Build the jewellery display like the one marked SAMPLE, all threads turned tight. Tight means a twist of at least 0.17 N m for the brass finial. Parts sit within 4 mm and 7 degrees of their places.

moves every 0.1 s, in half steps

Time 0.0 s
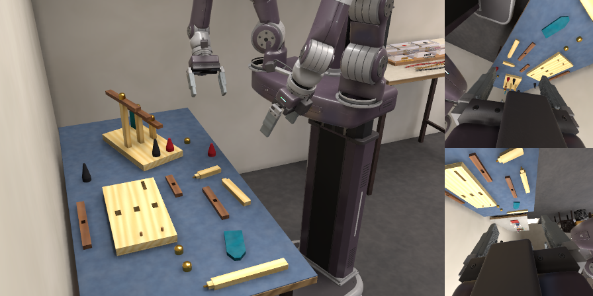C528 R485637603516573434595508531094e497529637 L530627522470590532428500430094e576521535

R502498499 L502498499
B504498499
B514494497
R498500501 L498500501 B528489495
B540484493
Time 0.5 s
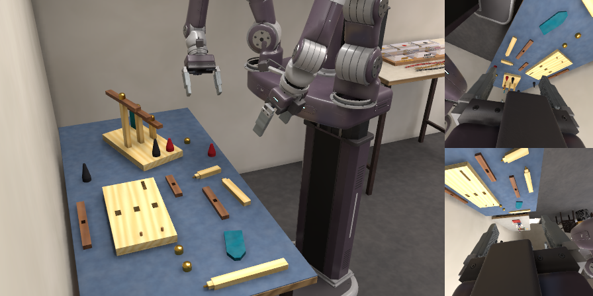C528 R479637602514573433595509530094e491529636 L523626520469590532428500431094e570521533

B549480491
B555477489
B557477489
B555478490
B549480491
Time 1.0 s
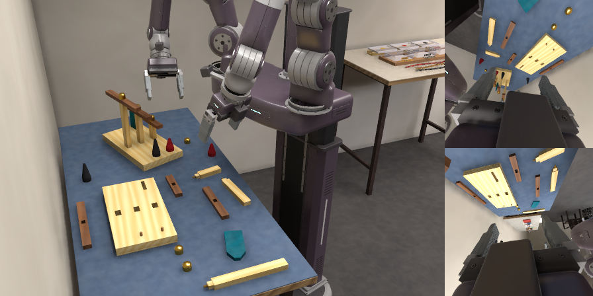C528 R447637597513573433596508527094e464529631 L488627514471590533425500434094e538521526

B539484493
B526489495
B512495497
hold
hold
